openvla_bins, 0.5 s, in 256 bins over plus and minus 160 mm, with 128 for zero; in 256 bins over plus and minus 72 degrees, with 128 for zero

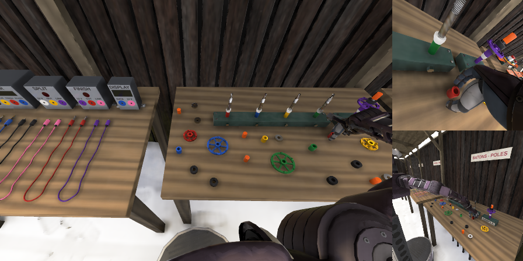R 576 17 663, 0 62 79, 71 -55 43, 39, tips 13 13 104, 20 65 105, 5 65 105, -9 34 56, -18 33 51. Base. Camera 556, 0 -62 -79

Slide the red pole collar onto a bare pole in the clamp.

128 128 128 128 128 128 78 128 135 128 128 121 128 128 122 128 128 128 128 128 128 128 128 128 128
